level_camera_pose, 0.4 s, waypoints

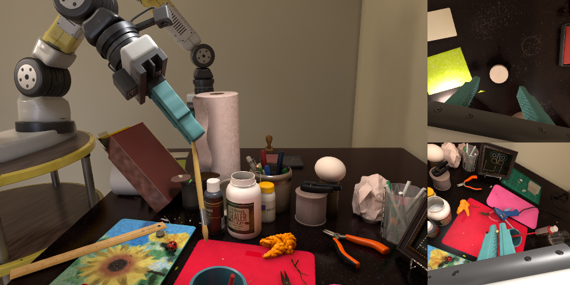R -37 109 450, 59 76 -26, 25 -48 -84, 6. L -37 259 1012, 0 100 0, 89 0 -45, 76. Camera 376, -1 27 96, 100 5 0
R491527362559576474525452416006 L491565503500600500589500455076

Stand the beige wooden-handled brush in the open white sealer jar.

R502517393562579498510490401000
